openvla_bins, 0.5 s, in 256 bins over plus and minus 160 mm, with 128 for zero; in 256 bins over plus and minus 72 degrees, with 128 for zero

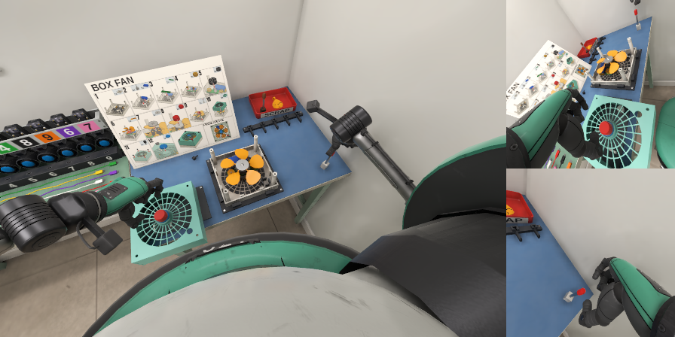R 266 -70 627, -1 50 87, 69 -62 37, 27, tips 16 17 107, 17 76 108, 6 43 74, -10 40 66, -21 39 59. L -256 97 490, 1 50 86, -39 80 -46, 29, tips 16 -16 107, 16 -78 108, 6 -43 74, -10 -40 66, -21 -39 60. Base. Head -15 59. Camera 1435, 0 -51 -86

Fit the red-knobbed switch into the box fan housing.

132 133 137 128 128 128 72 128 128 128 128 128 128 128 128 128 128 128 128 128 128 128 128 128 128 128 128 128 79 128 128 128 128 128 128 128 128 128 128 128 128 128 128 128 128 128 128 128 128
